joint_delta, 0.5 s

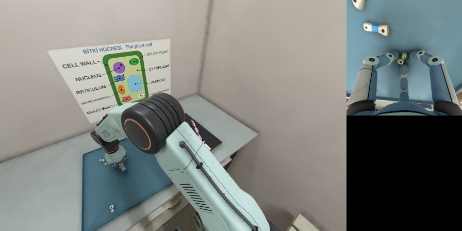R joints -24 34 88 -6 48 138, 487 227 19, 1 0 -100, -35 -94 0, 29, tips 0 -23 146, 20 11 146, -20 11 146. Torso joints 165. Base. Camera 52 165 646, 65 -41 -64, -53 -85 0

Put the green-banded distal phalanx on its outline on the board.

R500499501500499500486t500506499i494496498m506498498 B500500500
